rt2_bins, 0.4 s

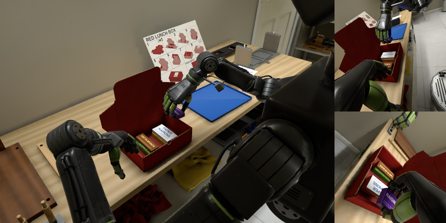R 490 -14 923, 25 -4 -97, 15 99 0, 37, tips 15 20 124, 21 72 126, 4 72 126, -12 68 121, -27 68 110. L 379 291 960, -18 -20 -96, -51 85 -8, 75, tips 15 -1 124, 21 -92 125, 4 -91 125, -12 -92 122, -27 -93 108. Base. Camera -67 532 1482, 61 -54 -58, -68 -74 -3

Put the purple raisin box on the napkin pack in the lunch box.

0 137 166 99 129 129 149 196 128 128 128 128 128 128 128 128 128 128 128 128 128 128 128 128 128 128 128 128 128 57 128 128 128 128 128 128 128 128 128 128 128 128 128 128 128 128 128 128
